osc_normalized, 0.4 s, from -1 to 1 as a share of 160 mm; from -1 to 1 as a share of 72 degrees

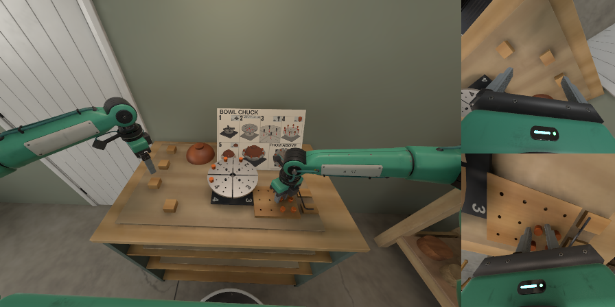R 497 -189 49, 0 0 -100, 48 -88 0, 29. L 546 342 186, -1 0 -100, 70 71 0, 104. Base. Camera 140 4 604, 75 3 -66, 3 -100 0

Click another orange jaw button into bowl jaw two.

[-0.001, 0.000, -0.008, 0.000, 0.000, 0.000, 1.00, 0.000, 0.000, 0.000, 0.000, 0.000, 0.000, -0.90, 0.000, 0.000, 0.000]
